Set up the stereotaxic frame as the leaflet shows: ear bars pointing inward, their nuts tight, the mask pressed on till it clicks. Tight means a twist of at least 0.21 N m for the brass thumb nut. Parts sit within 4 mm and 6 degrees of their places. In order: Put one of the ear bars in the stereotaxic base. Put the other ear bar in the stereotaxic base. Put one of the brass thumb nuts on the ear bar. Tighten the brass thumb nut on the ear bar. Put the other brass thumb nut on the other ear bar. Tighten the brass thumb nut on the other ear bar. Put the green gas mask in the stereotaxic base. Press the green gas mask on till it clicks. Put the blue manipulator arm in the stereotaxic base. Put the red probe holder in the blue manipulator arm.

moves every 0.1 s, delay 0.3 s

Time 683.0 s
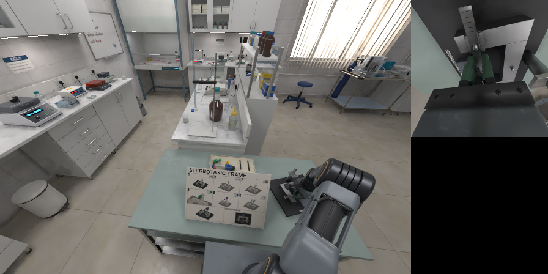C539 R633693356499600506482494598013e594582309

R500500500500500500500
hold
R500501500500500500511
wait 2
R500500500
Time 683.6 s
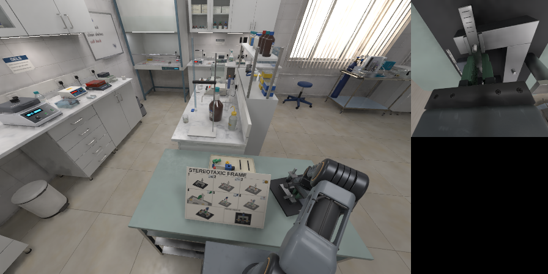C539 R633694357500600500481500598013e593585311

hold
hold
hold
R498490502500499500500
R495481506500497500503
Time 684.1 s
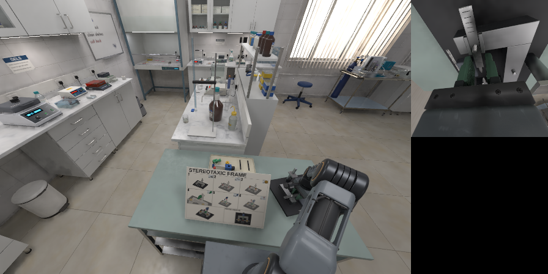C539 R633694357500600500481500598024e593585311

R486478517500492500500
R475480529499486500505
R464486537500481500500
R457494539500477500503
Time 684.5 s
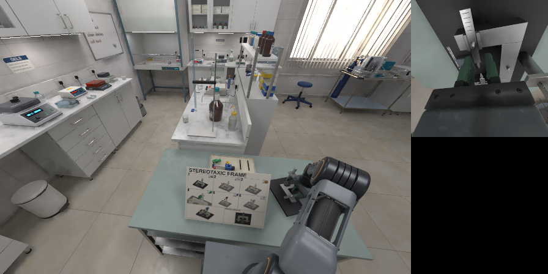C539 R631689359500600501478499597025e592582311

R453500538500475500500
R450504534500475500503
R447506529500475500500
R445508525500475500503
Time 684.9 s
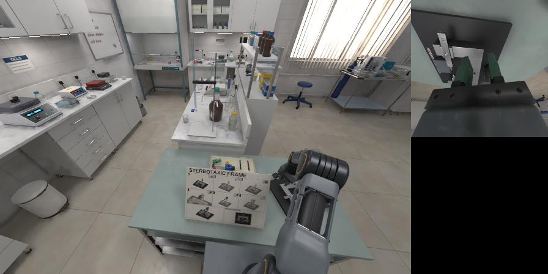C539 R615684375500600500449500586032e583581316

R444510520500475500500
R443511514500475500503
R442513509500476501500
R443514505500477501500
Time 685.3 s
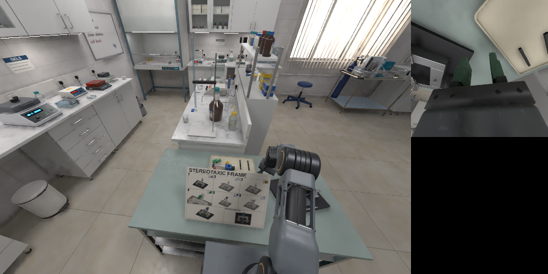C539 R591687387500600500420501560038e571583324

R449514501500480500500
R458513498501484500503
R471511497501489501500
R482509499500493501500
